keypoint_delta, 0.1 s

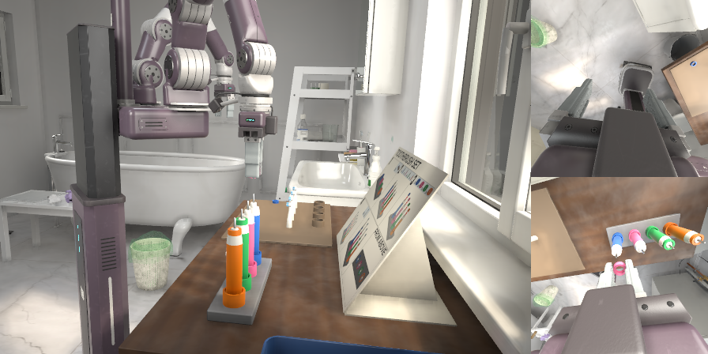R -21 140 810, -1 100 1, -15 1 -99, 23. L -175 52 1676, 0 100 0, 56 0 -83, 94. Base. Camera 370, 0 19 98, 100 -3 0

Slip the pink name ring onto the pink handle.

R496512459499501493500500502 L500500500500500500500500500
